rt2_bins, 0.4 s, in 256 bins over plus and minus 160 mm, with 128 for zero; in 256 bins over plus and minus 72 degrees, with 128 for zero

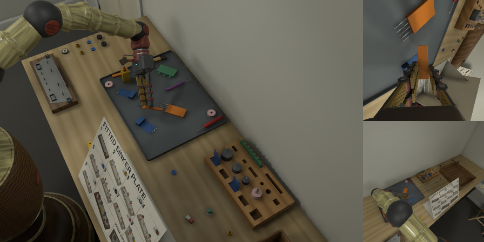R 668 155 83, -5 -82 -57, 46 -53 71, 23. Base. Camera 609 -743 1196, 12 57 -81, 98 -22 -1

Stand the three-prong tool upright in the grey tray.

0 149 125 127 117 183 164 232 128 128 128
